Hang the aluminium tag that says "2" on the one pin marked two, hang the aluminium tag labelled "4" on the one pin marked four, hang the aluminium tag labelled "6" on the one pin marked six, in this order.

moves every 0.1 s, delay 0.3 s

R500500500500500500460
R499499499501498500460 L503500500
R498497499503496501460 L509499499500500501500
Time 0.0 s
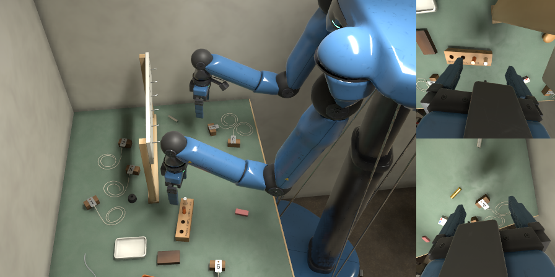C549 R494779534500600500521500598094e571744527 L475779438500600500521500598094e550744424

R497494498506491502460 L519500497500500503500
R495492497509486502469 L529500496501500504500
R494490497512482502500 L538500495501499504500
R493489497514480501500 L544501494501499504500
R493489497515479500500 L547501494
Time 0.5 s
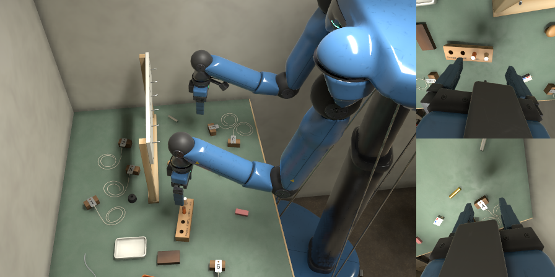C549 R493778534498600507510494599054e570744527 L481780437497600500521500598094e555745423

R493488497516479499500 L548501494500500501500
R492488497516479498500 L548501494
R492489497516479497500 L548501493500500499500
R493489496517480496500 L549502493500500498500
R493488496518481495500 L549502494500500497500
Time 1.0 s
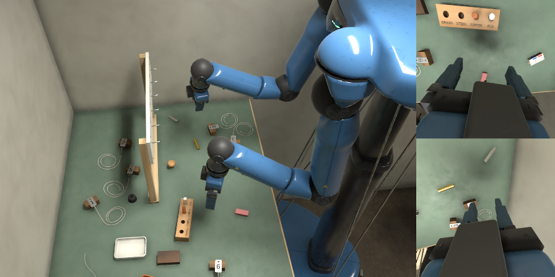C549 R489772532490594532472467590040e569743523 L506780434492600501520500598094e583746418

R492487496518482494500 L546501494499500496500
R492487496518482493500 L541500494499501495500
R492488496518483492500 L531501496
R492488496518484491500 L520501498500500497500
R492488496518484490500 L511500499
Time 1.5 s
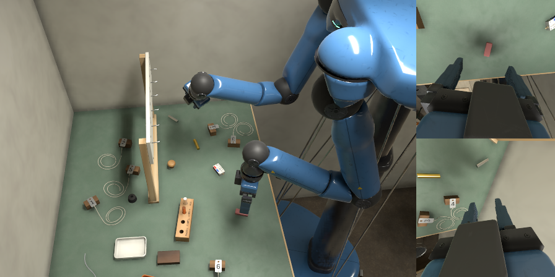C549 R484765530482581557438446558040e568743518 L533780430496600500520500598094e608739411

R492487496519485489500
R493487496520487488500
R493487496520488488500
R493486496519488487500
R493486495519489486500
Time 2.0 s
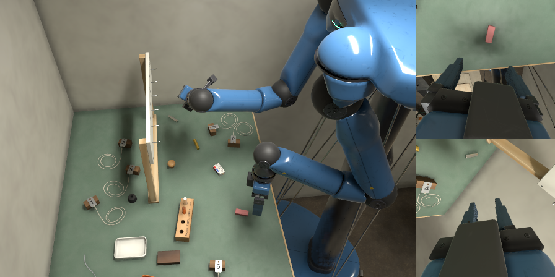C549 R480758527476561576416448515040e566742514 L541781429500600500520500598094e617735407

R493486495520491486500
R493486495521492486500
R493487495519493486500
R494488494517494487500
R495490496514496490500
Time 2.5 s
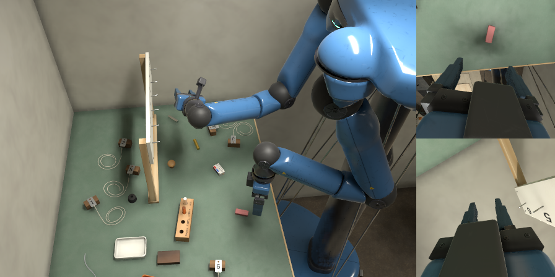C549 R476750525472536589405474481040e563740509 L541781429500600500520500598094e616735407

R496493497509498493500
R498496498505499497500
hold
R500500500500500500500
hold
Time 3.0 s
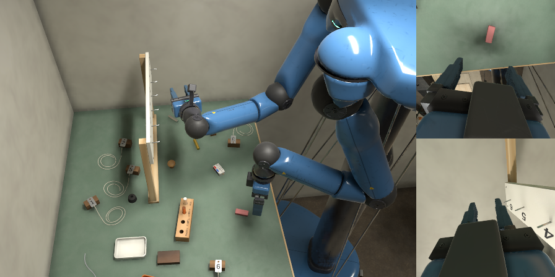C549 R473745522470518594405499470040e561738506 L540781429500600500520500598094e616735407

hold
R501499501
B500500501
R501500502 B500500502
R501500503500501500500 B500500503
R501500503 B500500503
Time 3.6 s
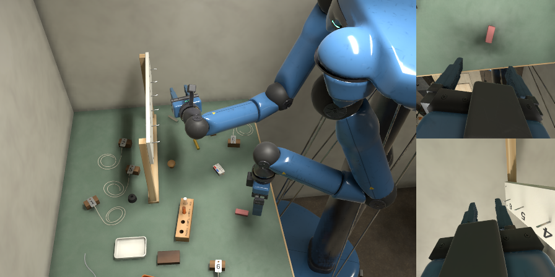C549 R473745523470517594405500470040e561738506 L540781429500600500520500598094e616735407

R501500503500501500500 B500499504
R502500505 B500499505
R503499506500501500500 B500500506
R503500506500502500500 B500500507
R503500506500502500500 B500499508
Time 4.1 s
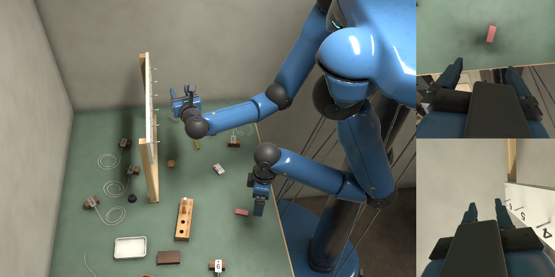C549 R473745522470517594405500470040e560738507 L541781428500600500519500598094e617735408

R503499507500502500500 L500500499 B500499509
R503499508500502500500 B500500510
R504500509500502500500 B500499510
R504500509500502500500 B499499511
R505500510500502500500 B499499512
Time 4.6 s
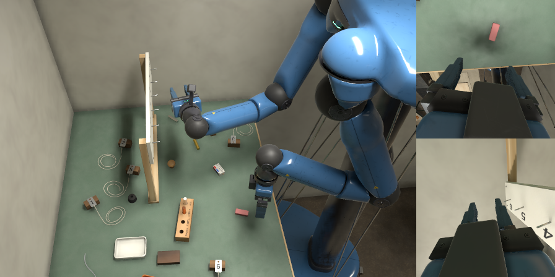C549 R473745523470517594405500470040e560739507 L542781427500600500516500599094e619735409

R505500511500503500500 B500499512
R505500511500503500500 B500499513
R504500512500503500500 B500499514
R505500513500503500500 B500499515
R506500513500503500500 B500499516
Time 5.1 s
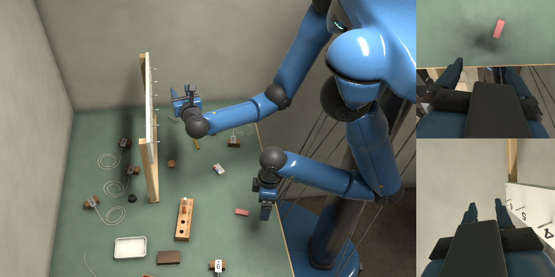C549 R473745523470517594405500470040e560740508 L545781424500600500512500599094e622735410

R506499513500503500500 B500499516
R506499514501504500500 B500499516
R507500515501504500500 B499499517
R507500515500503500500 B499498518
R507500515500504500500 B500498519
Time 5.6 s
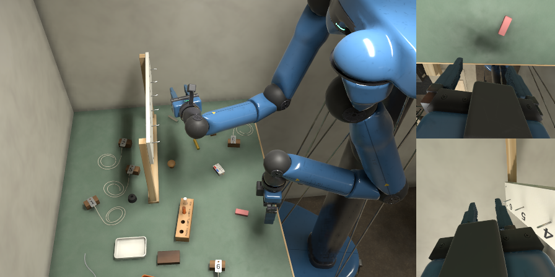C549 R473745523470517594405500470040e559741508 L548781422500600500506500600094e625735412

R507500516500504500500 B500499520
R507500516500504500500 B500499520
R507500516500504500500 B500498520
R507499517500504500500 B500498520
R508499518500505500500 B500499521
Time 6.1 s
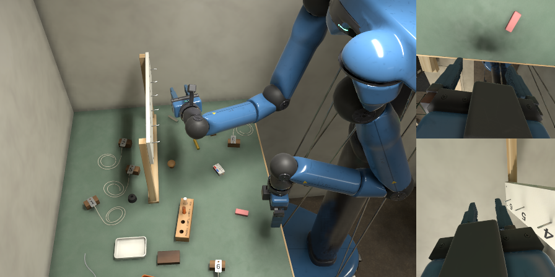C549 R473745523470517594405500470040e559742509 L552781418500600500498500600094e630735414

R509500519500505500500 B500499522
R508500518500504500500 B499498522
R508500518500504500500 B499498522
R508499519500505500500 B500499523
R509499520500505500500 B500499523
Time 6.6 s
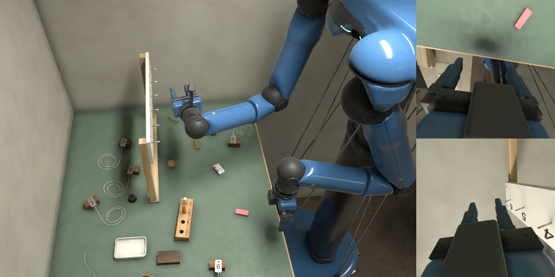C549 R473745523471517594405500470040e558743510 L556781415500600500490500599094e634735417

R508500519500505500500 B500498523
R508500519500505500500 B500498524
R509500520501505500500 B499498524
R510500520501505500500 B499498524
R510499520500505500500 B500498524
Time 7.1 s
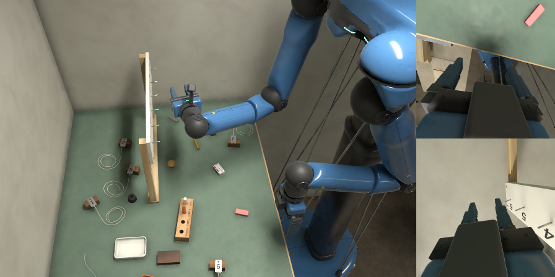C549 R473745523471517594405500470040e557745511 L561781412500600500481500598094e639735421

R509500520500505500500 B500498524
R508500520500505500500 B500498524
R508500520500505500500 B500498525
R509500520500505500500 B500499525
R510500520500505500500 B499499524
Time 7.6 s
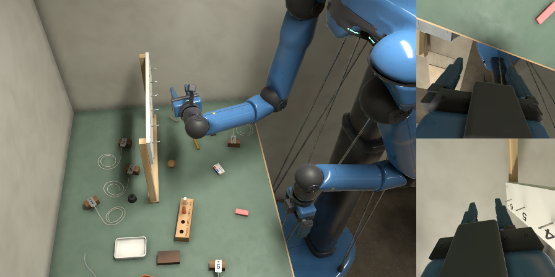C549 R473745523471517594405500470040e557746511 L567781409500600500472500596094e644735426

R510499520500505500500 B499498524
R509499520500505500500 B500498525
R509500521500505500500 B500498525
R508500520500505500500 B499498524
R508500520500505500500 B499498524
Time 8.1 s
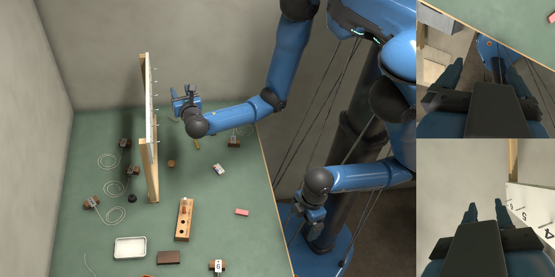C549 R474745523471517594405500470040e557746512 L574781407500600500463500593094e648735431

R509500520500505500500 B500498524
R510499519500505500500 B500498524
R509500519501505500500 B500499524
R508500520501505501500 B500499523
R508499519500504501500 B500498523
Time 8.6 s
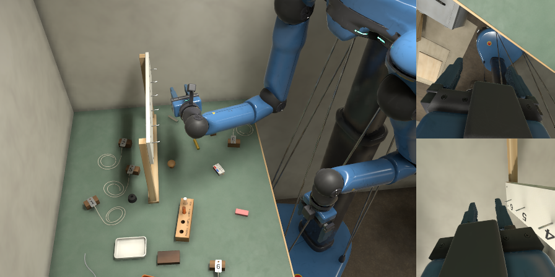C549 R473745523471517594405500470040e556747512 L580781406500600500454500589094e652735436

R508500519500504500500 B500498523
R508500519500505499500 B499498522
R509500518500505500500 B499498522
R509500518500504500500 B500498522
R508499517500504500500 B500499521
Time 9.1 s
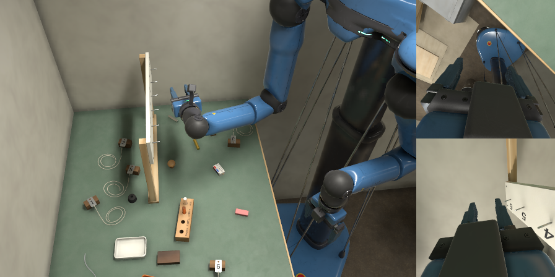C549 R473745523470517594405500470040e557747511 L586781404500600500446500584094e655735442

R507500516500504500500 B500499520
R507500516500504500500 B500499520
R507500516500504500500 B500498520
R507500516500504500500 B499498519
R507500516500504500500 B499499519
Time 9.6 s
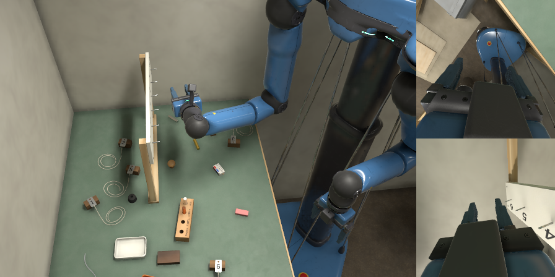C549 R473745523470517594405500470040e558747510 L592781404500600500439500580094e657735447

R507499516500504500500 B500499518
R507499514500504500500 B500499517
R506500512500503500500 B500499517
R505500513501503500500 B500499517
R506500513501503500500 B500498516
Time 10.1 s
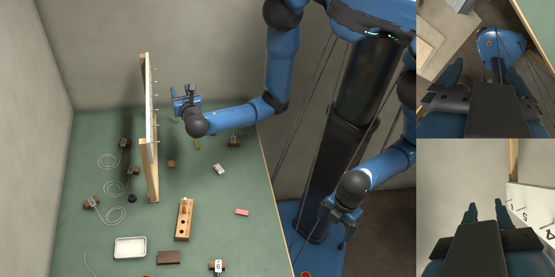C549 R474745524471517594404500470040e558747509 L597781404500600500434500575094e659735452

R506500513500503500500 B500499515
R505499512499503500500 B500499514
R505499511500503500500 B499499513
R504500510500503500500 B499499512
R504500510500502500500 B500499512
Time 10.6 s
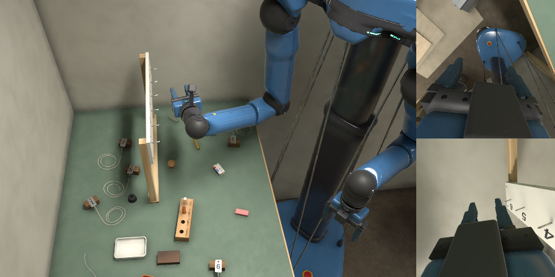C549 R473745523470517594405500470040e559746508 L601781405500600500429500571094e660735456

R504500509500502500500 B500499511
R504500508500502500500 B500499510
R503500508500502500500 B500499510
R503500507500502500500 B500500509
R503499506 B500500508
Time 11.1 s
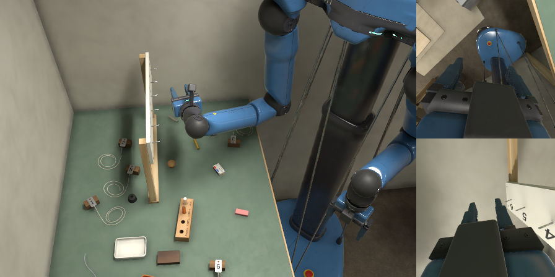C549 R474745523471517594405500470040e560746507 L604781405500600500426500567094e661735459

R503499505500501500500 B500499507
R503500505500502500500 B500499506
R502500505 B500500505
R501500504 B500500505
R501500503500501500500 B500500504
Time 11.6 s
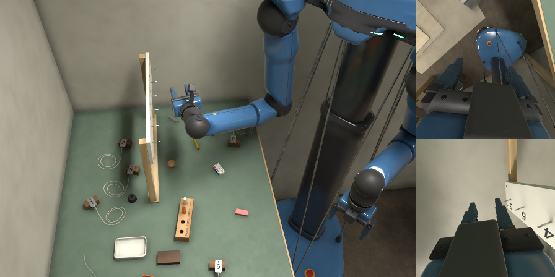C549 R473745523470517594405500470040e560746506 L606781405500600500424500565094e661735462

R501500502 B500500503
R501500501
hold
R500499501
hold
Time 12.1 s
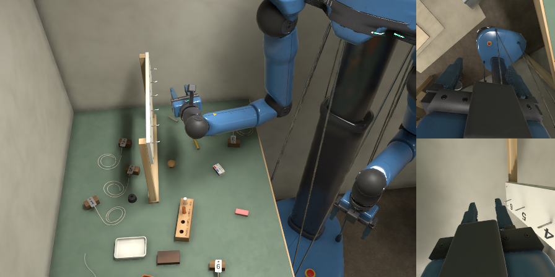C549 R473745523471517594405500470040e560746505 L607781406500600500423500564094e662735463

R500500500
hold
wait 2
R500503500 L500503500
R500508500e500508500 L500508500e500508500
R500514500e500517500 L500514500e500517500
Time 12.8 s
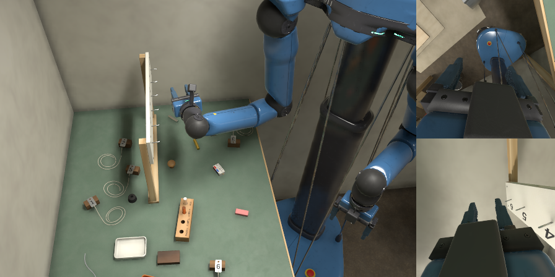C549 R474745523471517594405500470040e560746506 L607781406500600500423500564094e662735463

R500519500e500521500 L500519500e500521500
R500524500e500520500 L500524500e501520500
R500525500e501520500 L500525500e501519501
R500522500e500520500 L500522500e500519500
R500520500e500520500 L500520500e500520500
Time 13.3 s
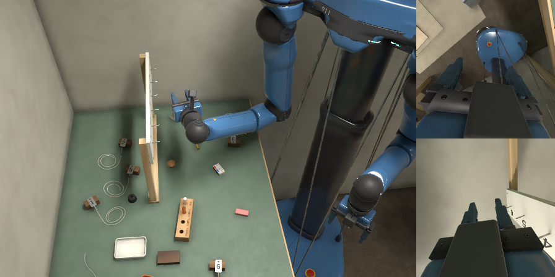C549 R474753523471517594405500470040e560752506 L607788405500600500423500564094e662741463

R500519500e500520500 L500519500e500520500
R500519500e500520500 L500519500e500520500
R500518500e500520500 L500518500e500520500
R500518500e500520500 L500518500e500520500
R500520500e500520500 L500520500e500520500
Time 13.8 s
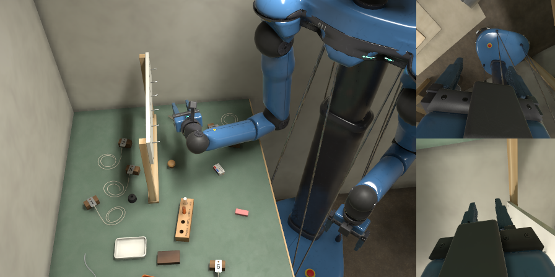C549 R474765523471517594405500470040e561763506 L607801406500600500423500564094e662752463

R500520500e500520500 L500520500e500520500
R500519500e500520500 L500519500e500520500
R500520500e500520500 L500520500e500520500
R500520500e500520500 L500519500e500520500
R500517500e500520500 L500516500e500520500
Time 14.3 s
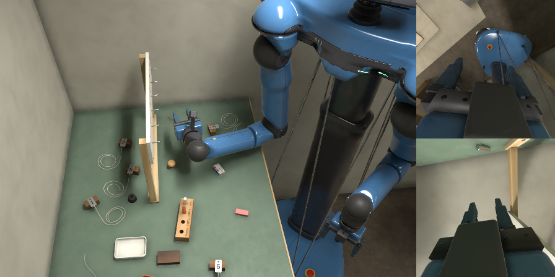C549 R474776523471517594405500470040e561774506 L607812406500600500423500564094e662763463

R500511500e499519500 L500512500e499519499
R500505500e499511500 L500506500e499511499
hold
hold
hold
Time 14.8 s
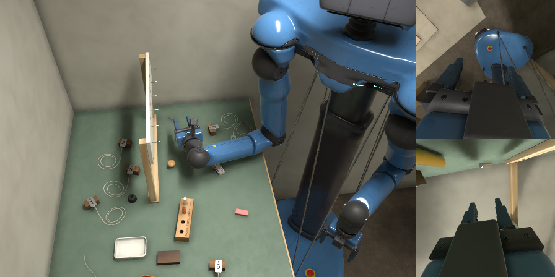C549 R474785523471517594405500470040e560785506 L607821406500600500423500564094e662774463

hold
R497501500
R493501501501501500500
R486501501502503500500
R479501502503503500500
R472501503503503500500
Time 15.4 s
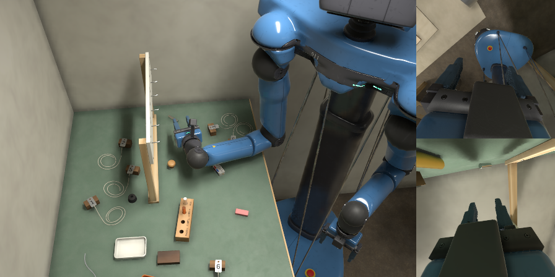C549 R473785523471517594404500470040e560786505 L607821406500600500423500564094e662775463

R468502503503504500500
R467503504502503500500
R466503505500502500500
R466504504499501501500
R466505502498501502500
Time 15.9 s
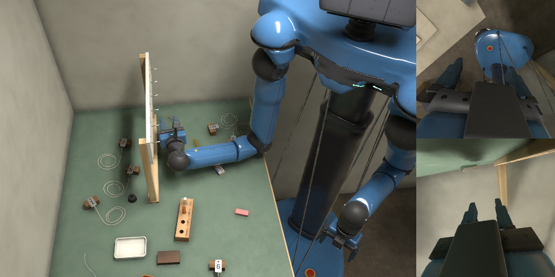C549 R458786525478512597403502477040e547787498 L607821406500600500423500564094e662775463

R466505498497500503500
R466504492496499503500
R467503486494500502500
R469503483492501500500
R472504482489502498500
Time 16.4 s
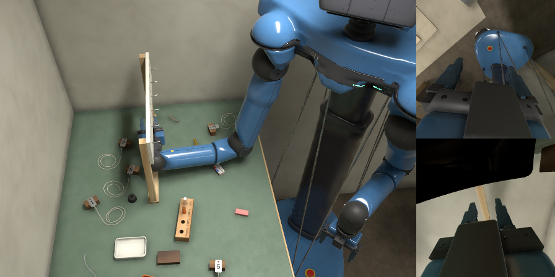C549 R439788526479514597402498479040e529785493 L607821406500600500423500564094e662775463

R474505482486502497500
R478507482486502497500
R482508482487502496500
R486507482489501496500
R490506483492501496500
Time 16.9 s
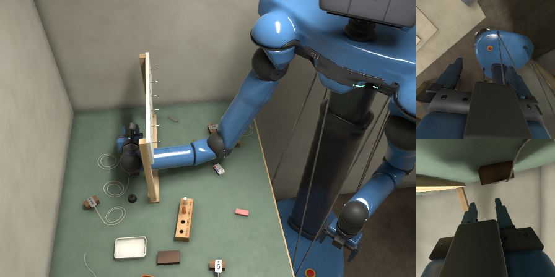C549 R423791516483533593401496484040e510778487 L607821406500600500423500564094e662775463

R494505487495500497500
R497503492497499499500
R499502496498499500500
R500500499499500500500
hold
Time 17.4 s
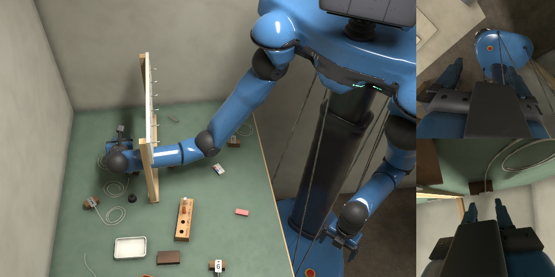C549 R417794508488547587401500486040e500772482 L607821405500600500423500564094e662775463

hold
R500501500499500500497
R500503499498500500500
R500505498497500499500
R500507498496500499500
R499508498495500499500
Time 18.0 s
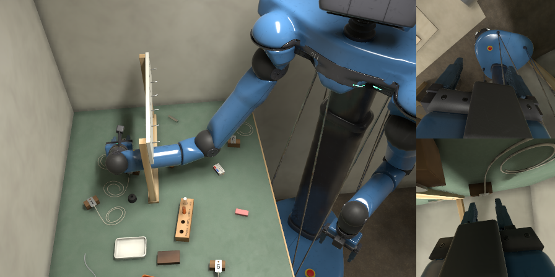C549 R417795507487549586401500486040e500772482 L607821406500600500423500564094e662775463

R499508499495500499500
R500506500496500500500
hold
R501502500
R500502501500500500496
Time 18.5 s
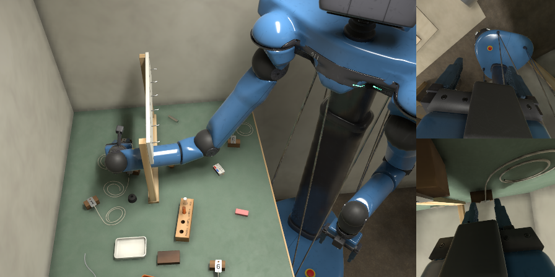C549 R416799506488556582401500486037e499771483 L607821406500600500423500564094e662775463

hold
R500501501
hold
R500501500500500500496
R500501500
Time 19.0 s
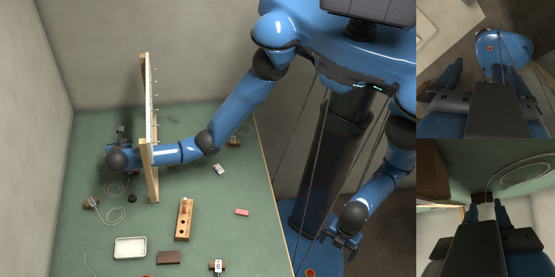C549 R417799506488557581401500486037e499772483 L607821405500600500423500564094e662775463

R500500500500500500496
hold
R500499500499500500496
hold
R500500500500500500496
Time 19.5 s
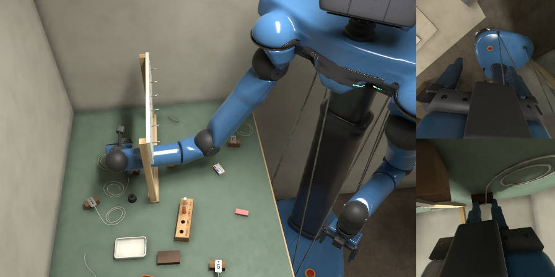C549 R417800506488557581401500486025e499772483 L607821406500600500423500564094e662775463

R500500500
R500499500500500500496
R500498500501500500500
R500497500503500501500
R500492500505500502500
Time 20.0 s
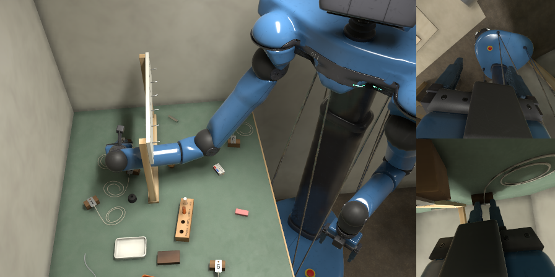C549 R417800506488557581401500486020e499772483 L607821406500600500423500564094e662775463

R501488501506500502500
R504487505507499502500
R506487510508499502500
R509489516510500503500
R512490520511500504500
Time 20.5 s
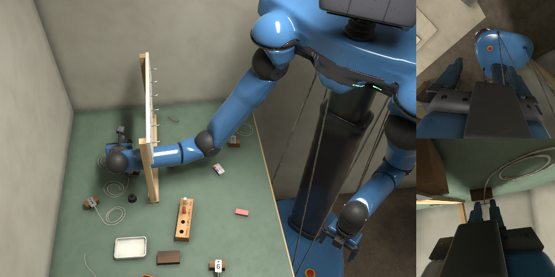C549 R417796506487552585401499486019e500772482 L607821406500600500423500564094e662775463

R515492522511499504500
R518493522512498503500
R523494520513498503500
R526495518513498502500
R528496516510498501500
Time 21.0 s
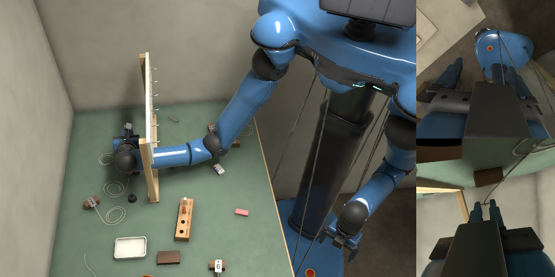C549 R422791515483535592401496484019e508777486 L607821406500600500423500564094e662775463

R529497514507499500500
R531497511505500499500
R532496507504500498500
R533496502503500497500
R533495498502500498500
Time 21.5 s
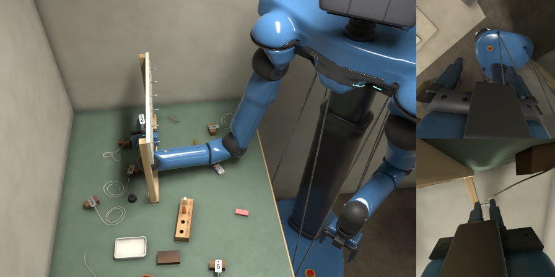C549 R437788525479516596402497479019e526784492 L607821406500600500423500564094e662775463

R532495496501499499500
R532497495500498499500
R532498496499497500500
R531498497498497500500
R527498498497497500500
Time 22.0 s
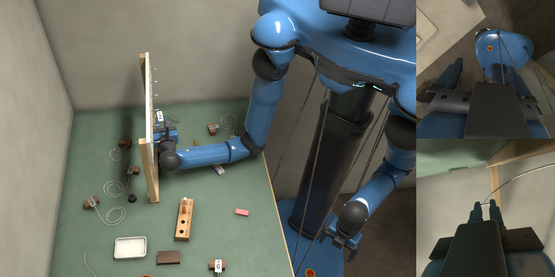C549 R455786525478512597403501477019e543787497 L607821406500600500423500564094e662775463

R522498498497497500500
R516499499
R509500500499499500500
R504500500
hold
